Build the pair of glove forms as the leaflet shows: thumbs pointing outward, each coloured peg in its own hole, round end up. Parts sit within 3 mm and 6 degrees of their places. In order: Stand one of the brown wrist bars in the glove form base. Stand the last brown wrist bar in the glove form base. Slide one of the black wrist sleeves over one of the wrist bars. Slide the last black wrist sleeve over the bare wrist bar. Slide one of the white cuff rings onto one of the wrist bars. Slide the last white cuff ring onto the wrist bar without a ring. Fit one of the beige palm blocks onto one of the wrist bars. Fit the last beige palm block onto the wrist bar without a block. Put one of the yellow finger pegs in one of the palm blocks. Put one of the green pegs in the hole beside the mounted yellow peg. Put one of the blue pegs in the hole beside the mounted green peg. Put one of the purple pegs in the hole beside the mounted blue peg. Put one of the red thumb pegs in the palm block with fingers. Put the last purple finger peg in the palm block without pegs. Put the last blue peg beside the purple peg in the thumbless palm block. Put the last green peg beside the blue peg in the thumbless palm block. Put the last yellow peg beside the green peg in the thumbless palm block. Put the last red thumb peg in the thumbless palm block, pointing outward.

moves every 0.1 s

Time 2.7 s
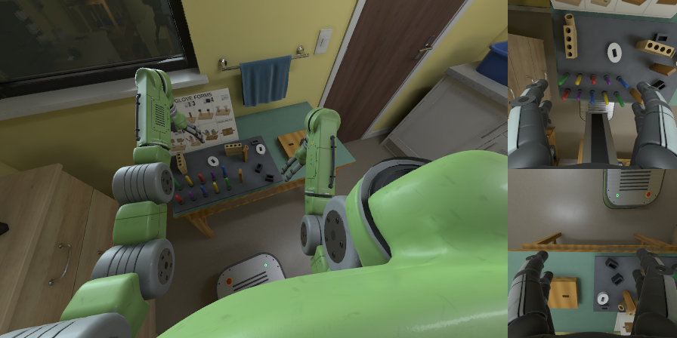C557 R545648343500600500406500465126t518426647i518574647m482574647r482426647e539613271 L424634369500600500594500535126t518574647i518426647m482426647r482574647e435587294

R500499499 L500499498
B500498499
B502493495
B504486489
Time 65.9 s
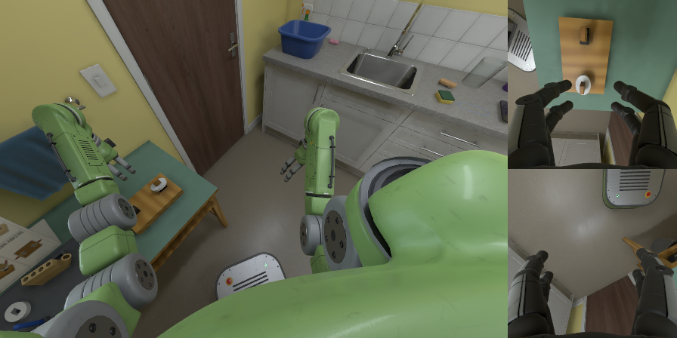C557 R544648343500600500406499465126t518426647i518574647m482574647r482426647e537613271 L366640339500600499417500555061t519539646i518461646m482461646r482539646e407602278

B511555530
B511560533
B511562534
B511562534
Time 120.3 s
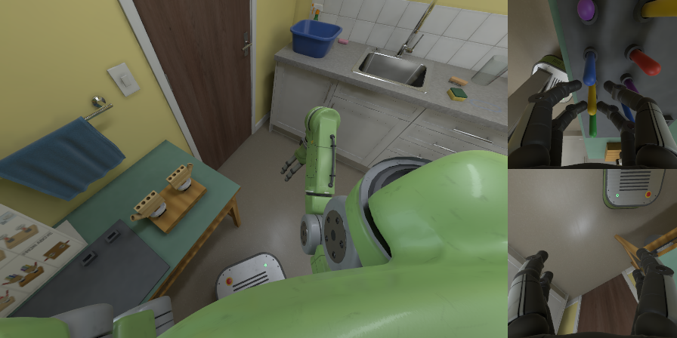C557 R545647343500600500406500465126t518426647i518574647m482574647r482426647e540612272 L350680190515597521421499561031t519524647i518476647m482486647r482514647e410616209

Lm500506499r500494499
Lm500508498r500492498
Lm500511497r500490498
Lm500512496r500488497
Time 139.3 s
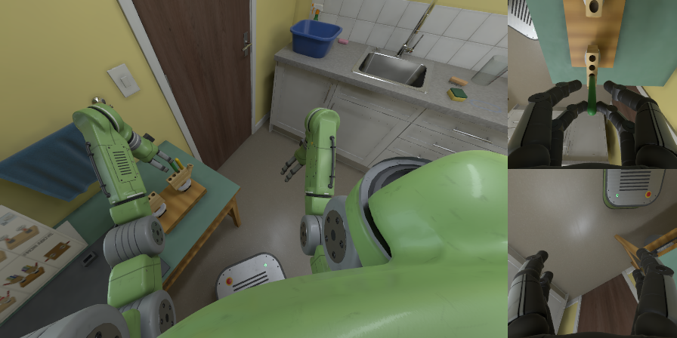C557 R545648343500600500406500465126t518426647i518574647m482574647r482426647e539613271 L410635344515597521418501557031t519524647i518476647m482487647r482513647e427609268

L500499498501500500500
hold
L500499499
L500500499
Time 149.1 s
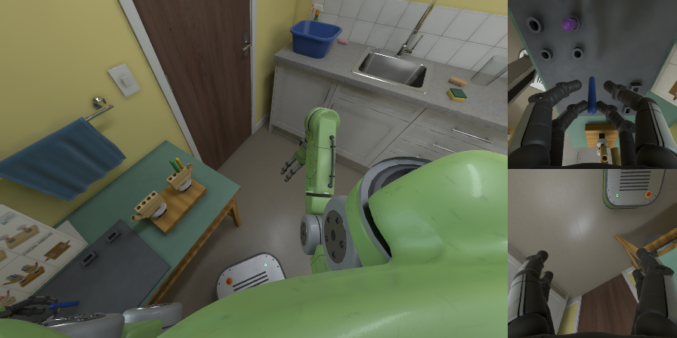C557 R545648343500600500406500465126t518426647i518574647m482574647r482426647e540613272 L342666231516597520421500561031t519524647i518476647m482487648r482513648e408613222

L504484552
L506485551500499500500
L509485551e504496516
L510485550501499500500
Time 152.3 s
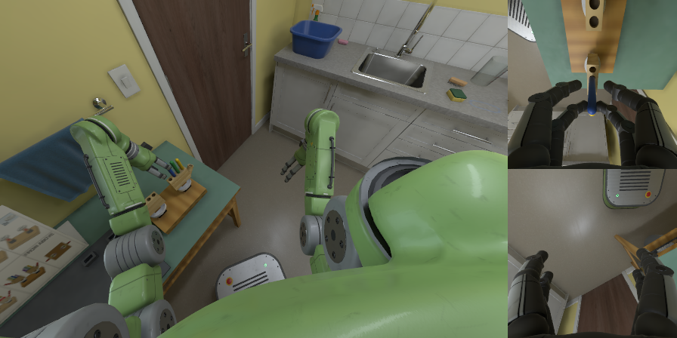C557 R545649343500600500406500465126t518426647i518574647m482574647r482426647e539614271 L407640340515596522418499557031t519524647i518476647m482487648r482513648e428612263

L500507499
L500508499
L500511499
L500512499
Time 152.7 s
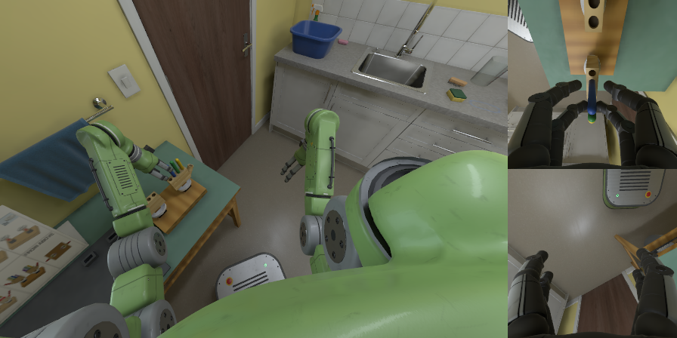C557 R545649343500600500406500465126t518426647i518574647m482574647r482426647e539614271 L407644340515596522418500557031t519524647i518476647m482487648r482513648e428614262

L500508498
hold
hold
hold
hold
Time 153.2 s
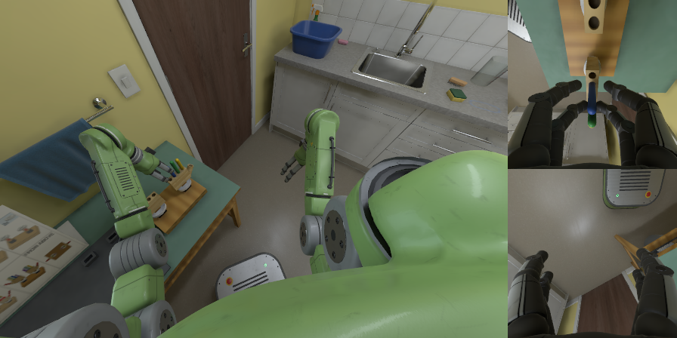C557 R545649343500600500406500465126t518426647i518574647m482574647r482426647e539614271 L407645340515596522418499557031t519524647i518476647m482487648r482513648e428616262

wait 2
Lm500493499r500507499
Lm500494499r500506499
Lm500494499r500506499
Lm500491500r500509500
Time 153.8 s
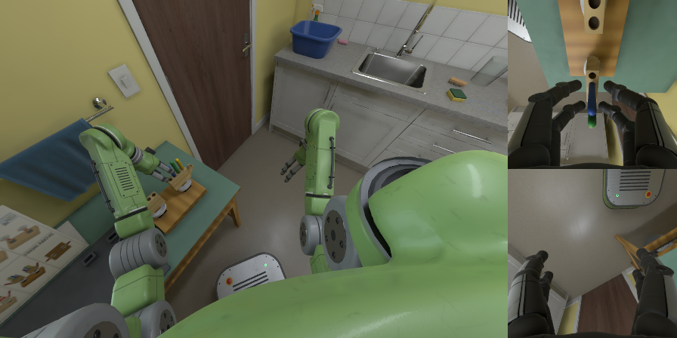C557 R545649343500600500406500465126t518426647i518574647m482574647r482426647e539614271 L407645340515596522418499557031t519524647i518476647m482481647r482519647e428616262

Lm500493500r500507500
Lm500496500r500504500
hold
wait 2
L500490498
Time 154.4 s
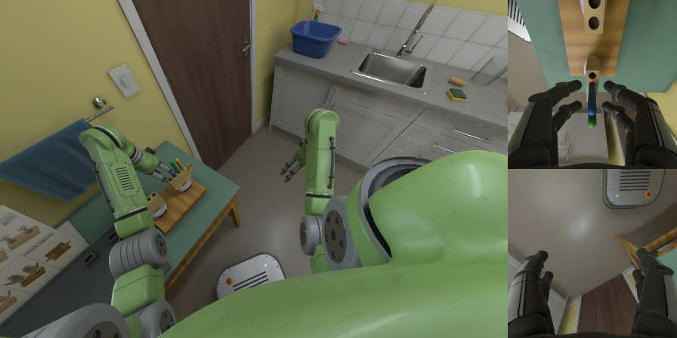C557 R545649343500600500406500465126t518426647i518574647m482574647r482426647e539614271 L407645340515596522418499557031t519524647i518476647m482476647r482524647e428616262

L500482498
L498482495
L495489489
L488498476
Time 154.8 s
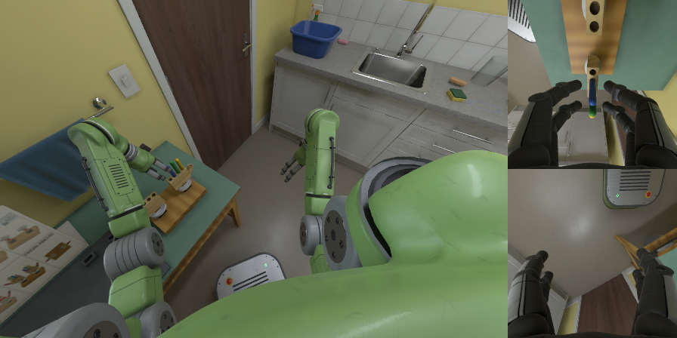C557 R545649343500600500406500465126t518426647i518574647m482574647r482426647e539614271 L406639337514596522418499557031t519524647i518476647m482476647r482524647e428612261

L481505464
L477509456
L475510452
L474511450499501500500
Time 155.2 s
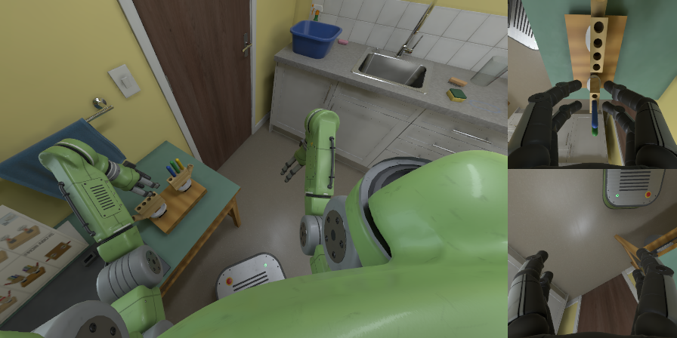C557 R546649343500600500406500465126t518426647i518574647m482574647r482426647e539614272 L397642320515596523418499557031t519524647i518476647m482476647r482524647e429614249

L474512450
L474513451499501500500
L474512451
L474512450499501500500
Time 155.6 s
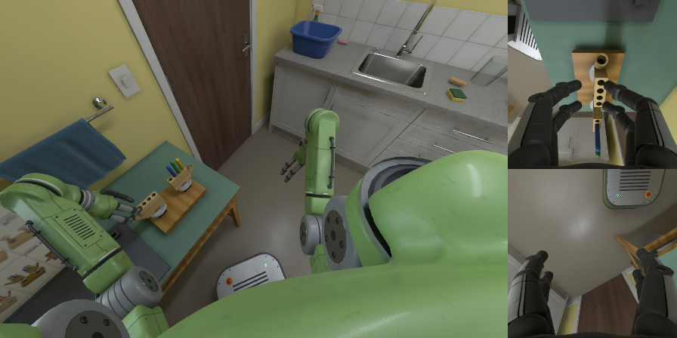C557 R545649343500600500406500465126t518426647i518574647m482574647r482426647e539614272 L387647302515596523418499558031t519524647i518476647m482476647r482524647e430615239

L474512450
L475512450499501501500e500503488
L474513450499501501500
L474513450499501500500
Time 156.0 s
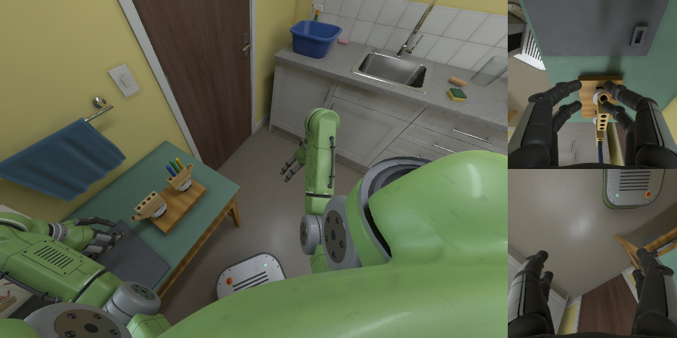C557 R545648343500600500406500465126t518426647i518574647m482574647r482426647e539614272 L374652279515596522419499559031t519524647i518476647m482476647r482524647e431615233

L474512450499501500500
L474512450
L474512450499501501500
L474513450
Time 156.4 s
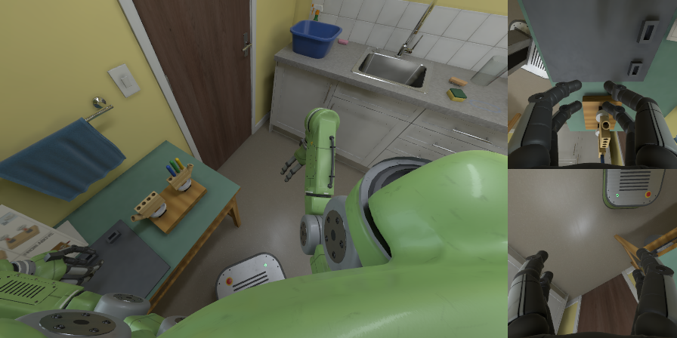C557 R545648343500600500406500465126t518426647i518574647m482574647r482426647e539614272 L363657258516596522420500560031t519524647i518476647m482476647r482524647e427613229

L474513450
L474512450499501500500
L474513450
L474513450499501501500
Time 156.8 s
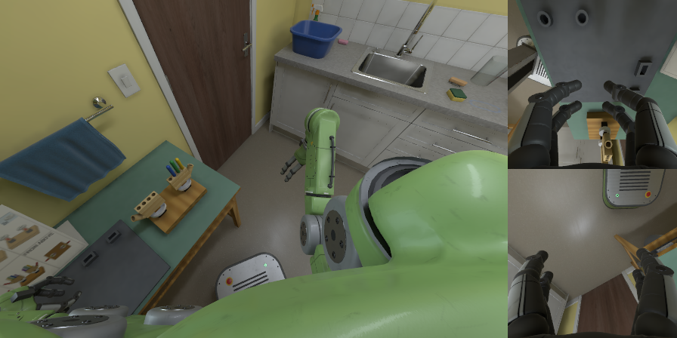C557 R545648343500600500406500465126t518426647i518574647m482574647r482426647e539614272 L353662240517596522420500561031t519524647i518476647m482476647r482524647e418612225

L474513450
L475513450
L475513451
L476514453499501501500
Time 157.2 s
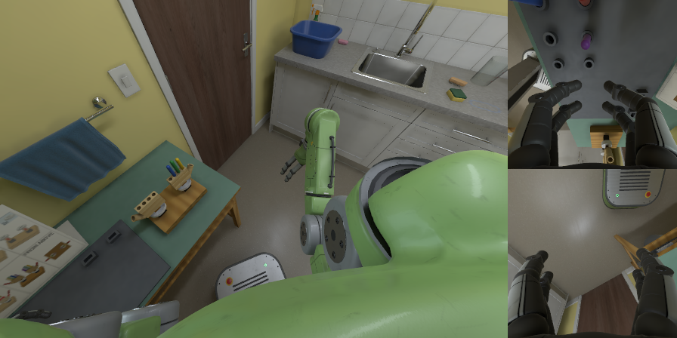C557 R545648343500600500406500465126t518426647i518574647m482574647r482426647e540614272 L341669217517596521421500561031t519524647i518476647m482476647r482524647e406611218

L477514457
L482512466
L489510477
L495506488
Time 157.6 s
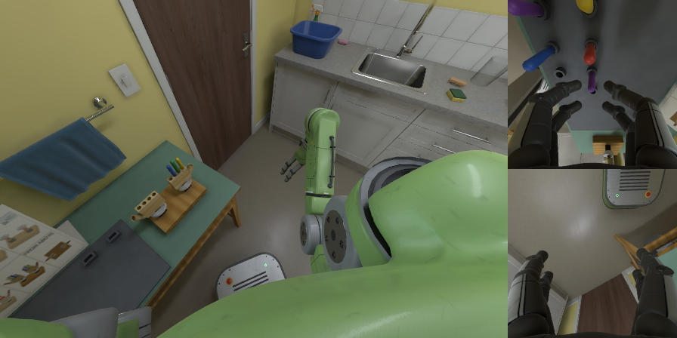C557 R546648344500600500406500465126t518426647i518574647m482574647r482426647e540614272 L334675203517596521421501562031t519524647i518476647m482476647r482524647e397610211

hold
hold
hold
hold
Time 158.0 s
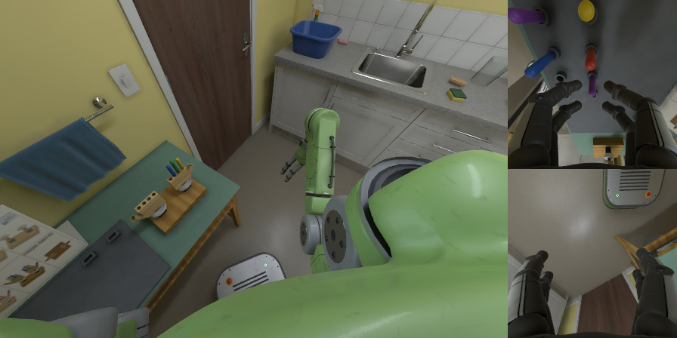C557 R546648343500600500406500465126t518426647i518574647m482574647r482426647e540614272 L333675201516596520421500562031t519524647i518476647m482476647r482524647e396610211

hold
hold
L501499500
hold
hold
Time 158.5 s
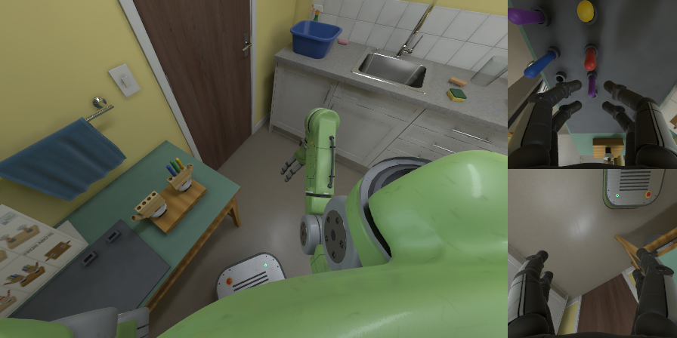C557 R546648343500600500406500465126t518426647i518574647m482574647r482426647e540614272 L333675202516597520421500562031t519524647i518476647m482476647r482524647e397610211

L501505500
L501511500
L502515500
L502516500500500501500
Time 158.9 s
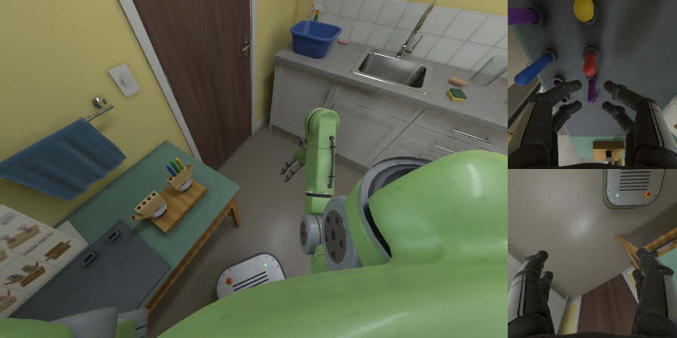C557 R546648343500600500406500465126t518426647i518574647m482574647r482426647e540614272 L333680202517596520421500562031t519524647i518476647m482476647r482524647e396612211

L502515500
L502512500
L501506500
L501502500
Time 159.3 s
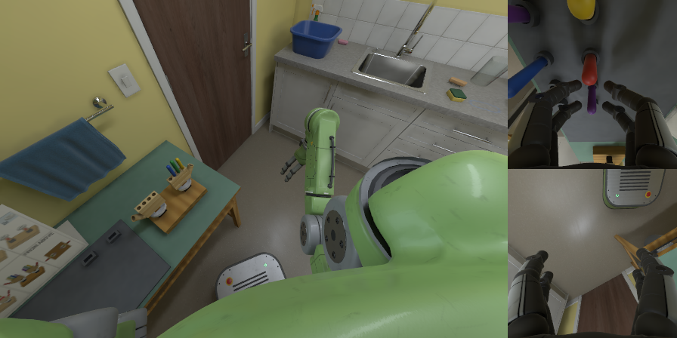C557 R546648343500600500406500465126t518426647i518574647m482574647r482426647e540614272 L333685202516597520421500562031t519524647i518476647m482476647r482524647e397615211

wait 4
L502499500
hold
hold
hold
Lm500507501r500493501
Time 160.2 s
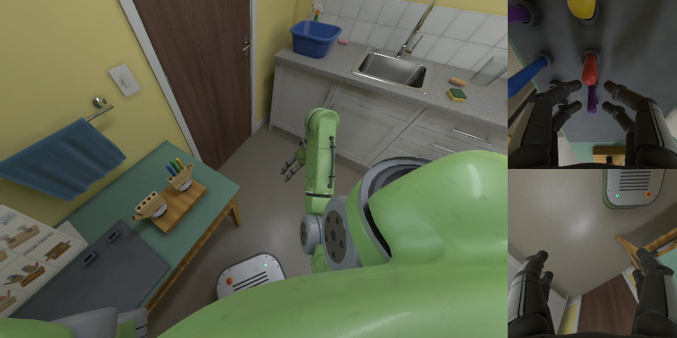C557 R546648343500600500406500465126t518426647i518574647m482574647r482426647e540614272 L333685202516597520421500562031t519524647i518476647m482476647r482524647e397615211

hold
Lm500508500r500492500
Lm500509499r500491499
hold
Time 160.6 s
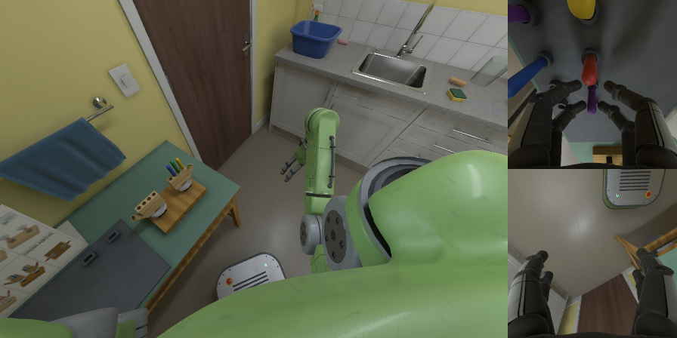C557 R546648343500600500406500465126t518426647i518574647m482574647r482426647e540614272 L333685202516597520421500562031t519524647i518476647m482485647r482515647e397615211

hold
Lm500505499r500495499
Lm500508498r500493498
Lm500510497r500491497
Lm500512495r500489496
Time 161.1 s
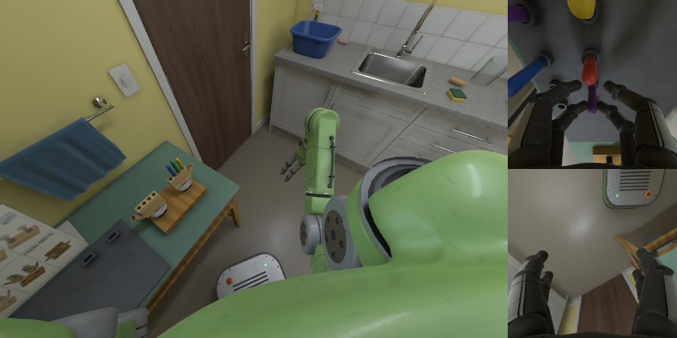C557 R546648343500600500406500465126t518426647i518574647m482574647r482426647e540614272 L333685202516597520421500562031t519524647i518476647m482487648r482513648e397615211

Lr500487495
hold
L501497499
L501489500
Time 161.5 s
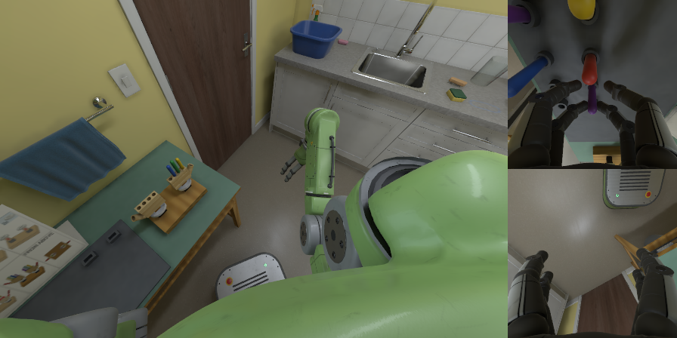C557 R546648343500600500406500465126t518426647i518574647m482574647r482426647e540614272 L333684202516597520421500562031t519524647i518476647m482487647r482513647e397615211

L501480501
L501477505
L502479512
L501482526
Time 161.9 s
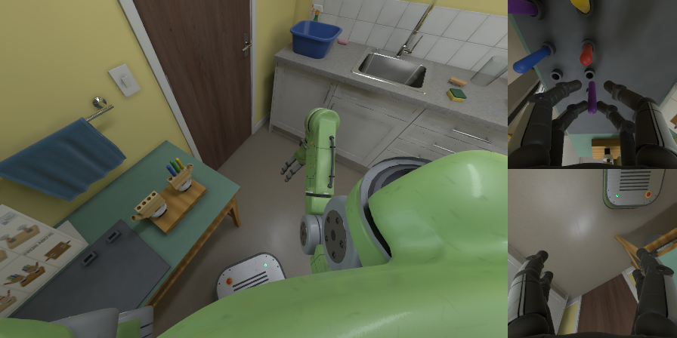C557 R546648344500600500406500465126t518426647i518574647m482574647r482426647e540614272 L333676206515597520421500562031t519524647i518476647m482487647r482513647e398612212

L501483540
L503483549
L505484553500499500500
L507484554
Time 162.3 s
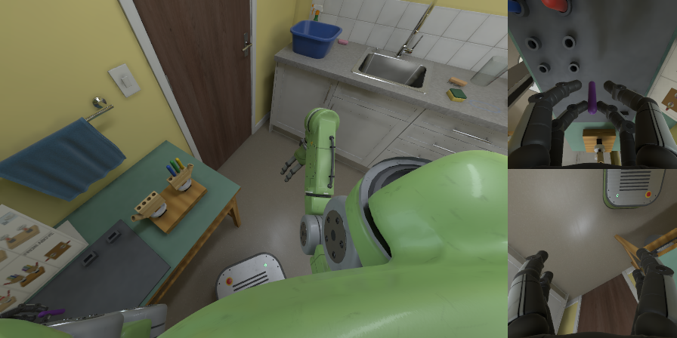C557 R546648343500600500406500465126t518426647i518574647m482574647r482426647e540614272 L335669227515597520421500561031t519524647i518476647m482487647r482513647e401612220

L508484554
L510484554
L512484553501499499500
L515485552
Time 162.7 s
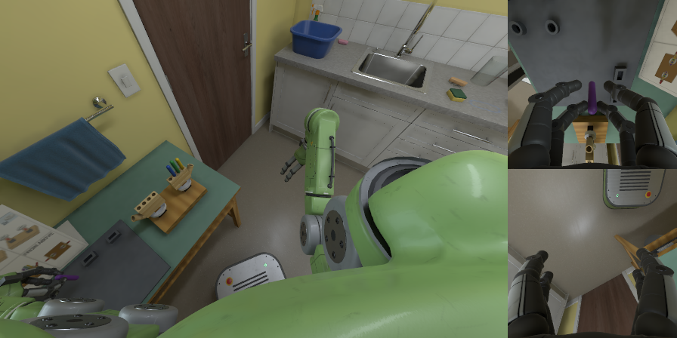C557 R545648343500600500406500465126t518426647i518574647m482574647r482426647e540614272 L339662250515597520420500560031t519524647i518476647m482487647r482513647e405612229

L516485552
L519485551501499500500
L521484550
L524485549
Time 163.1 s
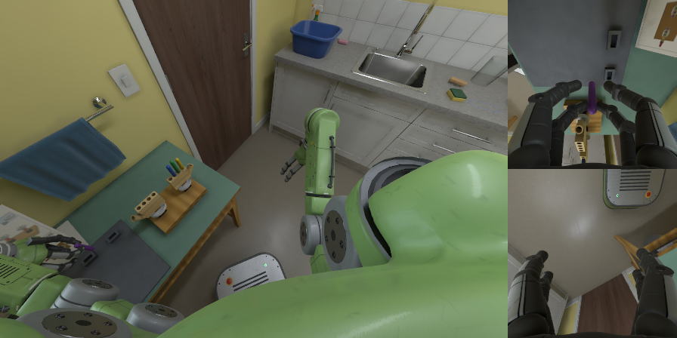C557 R546648343500600500406500465126t518426647i518574647m482574647r482426647e540614272 L347656272515597520420500560031t519524647i518476647m482487647r482513647e409612236

L525484549
L527485547501499500500
L529486546
L532486545501499499500
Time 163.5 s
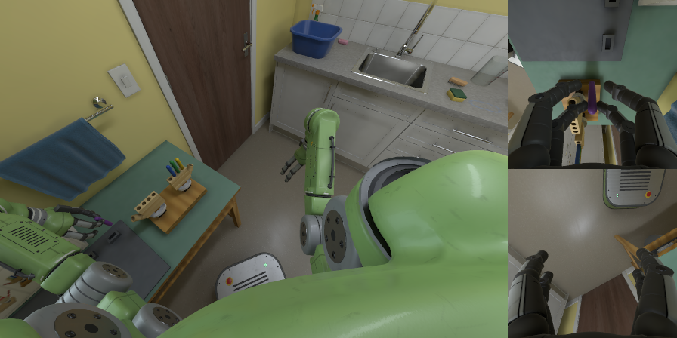C557 R546648343500600500406500465126t518426647i518574647m482574647r482426647e539614272 L359650293514597520419500559031t519524647i518476647m482487647r482513647e413613243

L534486543
L535486542
L537487541500499500500
L539487539
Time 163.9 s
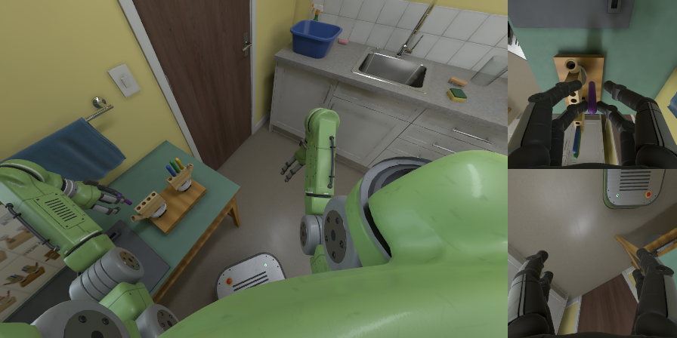C557 R545648343500600500406500465126t518426647i518574647m482574647r482426647e539614272 L372645309514597520418500558031t519524647i518476647m482487647r482513647e418612249

L540488538
L542489537501499499500
L543491535
L543493532
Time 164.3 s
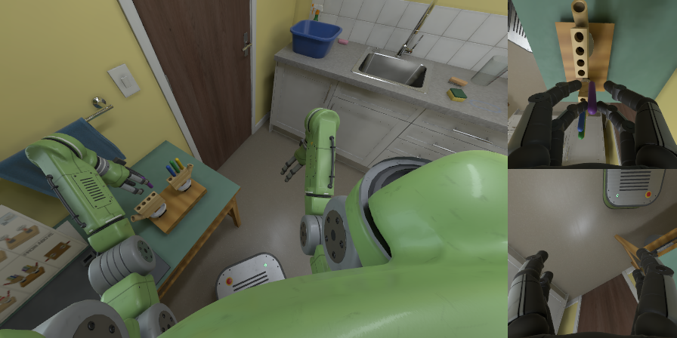C557 R545648343500600500406500465126t518426647i518574647m482574647r482426647e539614272 L390641325514597520418500557031t519524647i518476647m482487647r482513647e423613256

L540496528
L531501520
L521504513
L510503506
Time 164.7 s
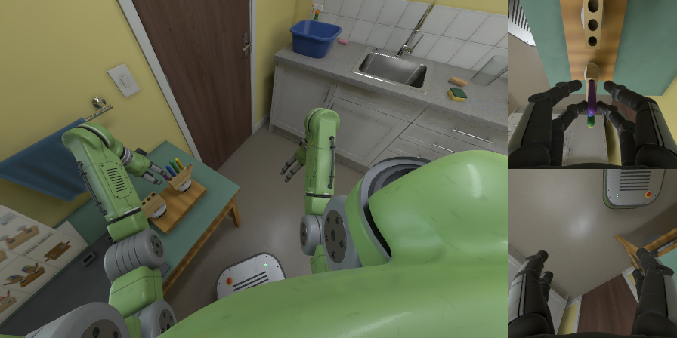C557 R545648343500600500406500465126t518426647i518574647m482574647r482426647e539614271 L404642335514597521418500557031t519524647i518476647m482487647r482513647e427615261

L503501501
Le502493495
Re500501501 Le502492496
hold
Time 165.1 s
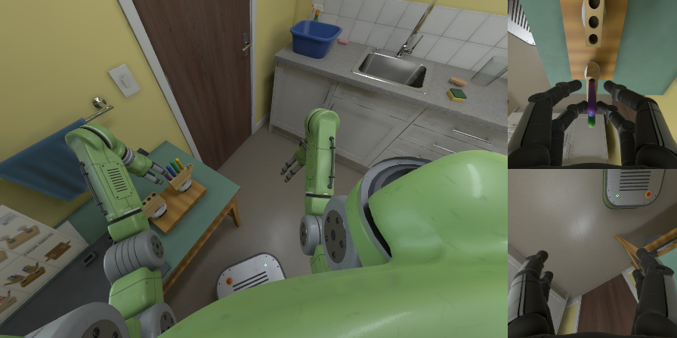C557 R546649343500600500406500465126t518426647i518574647m482574647r482426647e539614271 L404642335515597521418500557031t519524647i518476647m482487647r482513647e427614260

hold
L502503499502500501500
L502505499503500501500
L501507499502500501500
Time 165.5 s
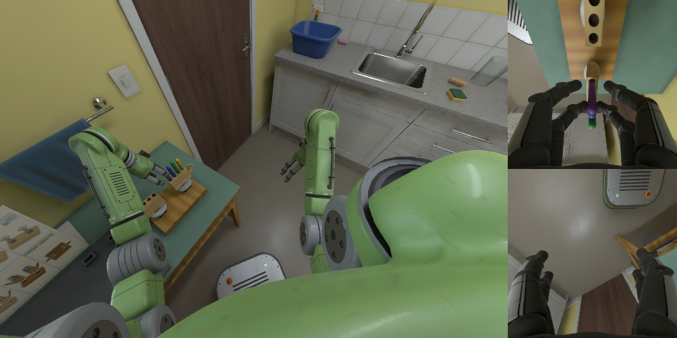C557 R545649343500600500406500465126t518426647i518574647m482574647r482426647e539614271 L404644335514596523418498557031t519524647i518476647m482487647r482513647e428616259

L500506499
L500507499
L500508499
L500511499
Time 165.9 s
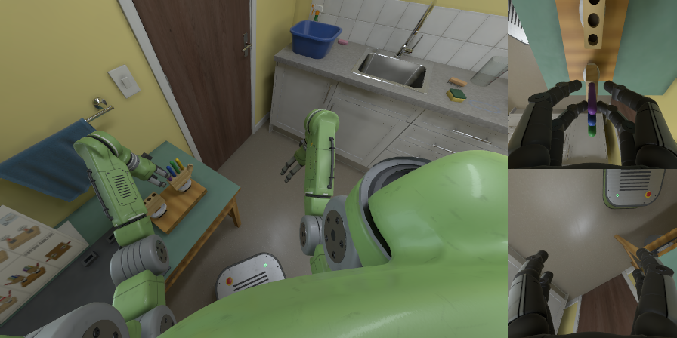C557 R545649343500600500406500465126t518426647i518574647m482574647r482426647e539614272 L404648335513596524418498557031t519524647i518476647m482487647r482513647e428618258

L500512499
L500508499
hold
hold
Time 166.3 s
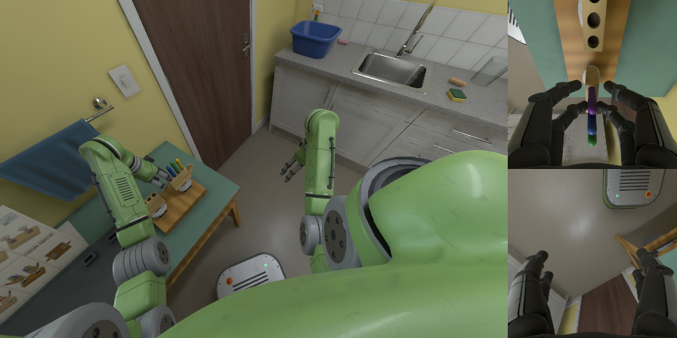C557 R545649343500600500406500465126t518426647i518574647m482574647r482426647e539614272 L404651335513596524418498557031t519524647i518476647m482487647r482513647e429620258

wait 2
L500500498
L499500498
hold
L500500499
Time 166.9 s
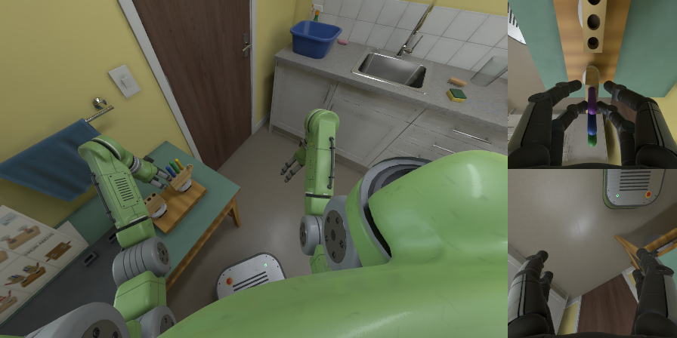C557 R545649343500600500406500465126t518426647i518574647m482574647r482426647e539614272 L404651335513596524418498557031t519524647i518476647m482487647r482513647e429620257

hold
hold
Lm500493499r500507500
Lm500494499r500506499
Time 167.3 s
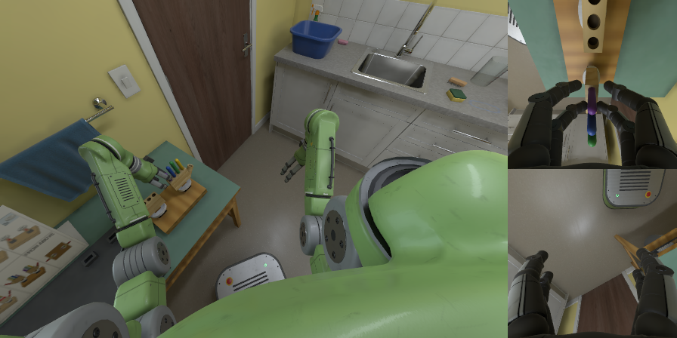C557 R545649343500600500406500465126t518426647i518574647m482574647r482426647e539614272 L404651335513596524418498557031t519524647i518476647m482485646r482515647e429620257

Lm500494499r500506499
Lm500491500r500508500
hold
Lm500495501
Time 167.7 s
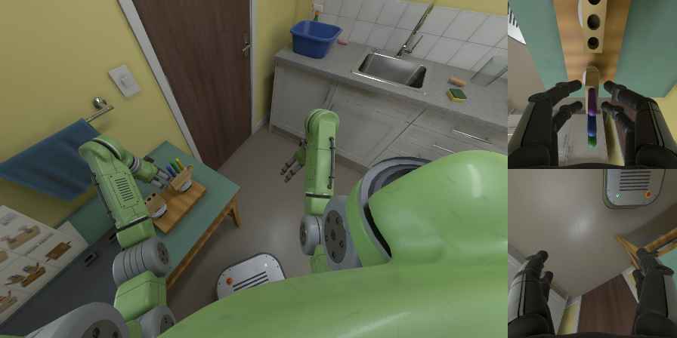C557 R545649343500600500406500465126t518426647i518574647m482574647r482426647e539614272 L404651335513596524418498557031t519524647i518476647m482477646r482523647e429621257

hold
hold
Lm500501500
Lm500501500
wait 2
L500490499
L500481499
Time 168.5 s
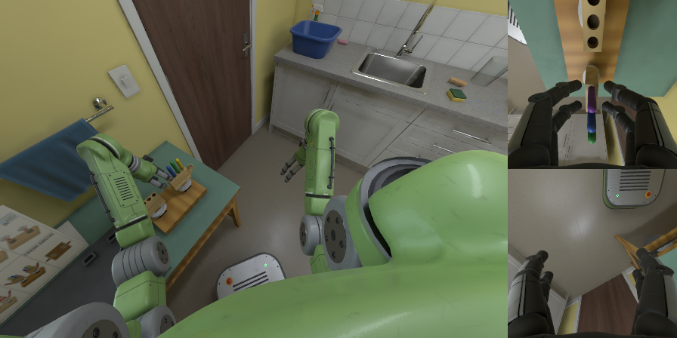C557 R545649343500600500406500465126t518426647i518574647m482574647r482426647e539614271 L404648335513596524418497557031t519524647i518476647m482476647r482524647e429620258

L498479498500499500500
L493483496500497500500
L481492490500494500500
L468500485501491499500
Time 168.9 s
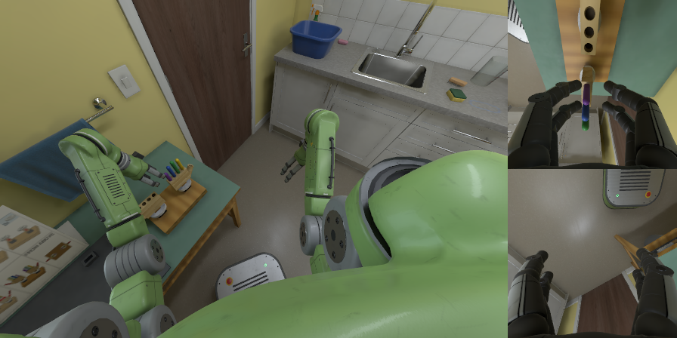C557 R545649343500600500406500465126t518426647i518574647m482574647r482426647e539614271 L400643333512596524415497553031t519524647i518476647m482476647r482524647e427616258

L458504479501486499500
L453506476501483499500
L453507474501482500500
L456507473501481500500
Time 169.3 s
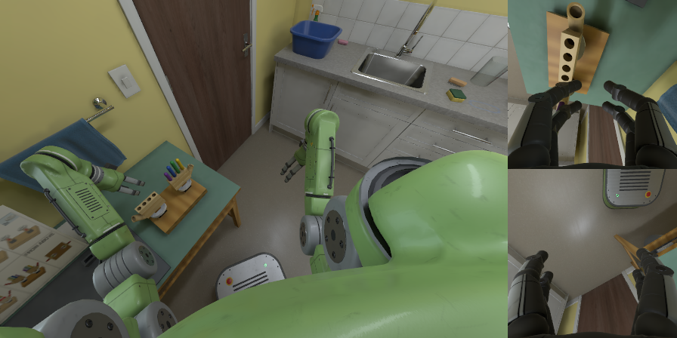C557 R546649343500600500406500465126t518426647i518574647m482574647r482426647e540614272 L379646323507596529404498529031t519524647i518476647m482476647r482524647e421619254

L460507472501481500500
L463507473502481500500
L466507473502481501500
L468507473501481501500
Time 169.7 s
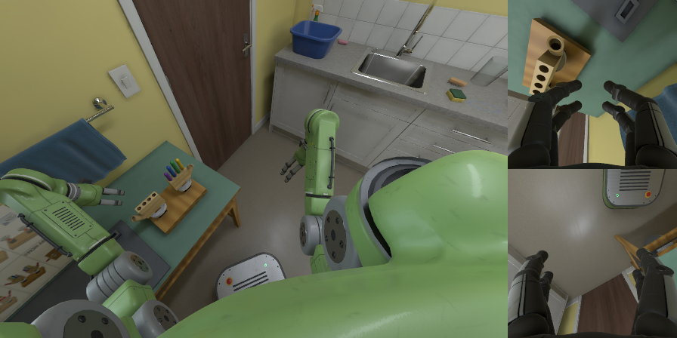C557 R546649343500600500406500465126t518426647i518574647m482574647r482426647e539614272 L362649312499595532400498501031t519524647i518476647m482476647r482524647e418623249

L471507473501480500500
L473507473501480500500
L475507472501481501500
L476507472501481501500
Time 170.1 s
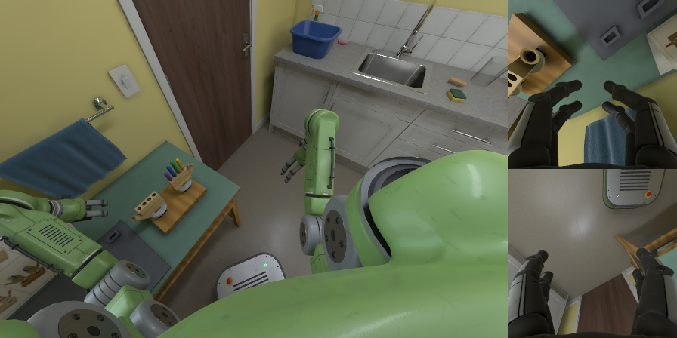C557 R546649343500600500406500465126t518426647i518574647m482574647r482426647e539614272 L352652302490594532403499475031t519524647i518476647m482476647r482524647e416626244

L478506472501481501500
L479506472501481501500
L481507471501481501500
L483506470501481501500
